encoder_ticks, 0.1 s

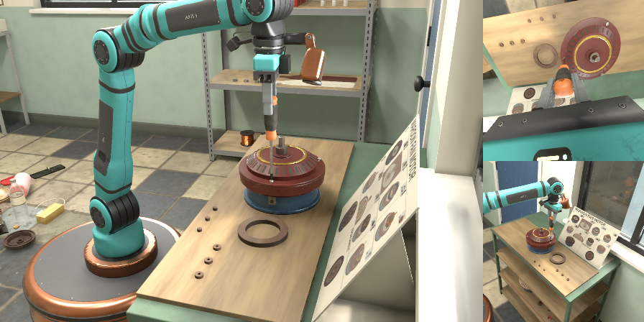R joints 28 11 68 0 101 -27, 668 -321 289, 0 0 -100, 2 100 0, 31. Base. Camera 832 -1323 620, -21 89 -41, 98 21 -4
2365,2169,2825,2049,3198,1746,31,0,0,2048

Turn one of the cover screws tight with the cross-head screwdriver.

2366,2171,2821,2048,3200,1369,0,0,0,2048
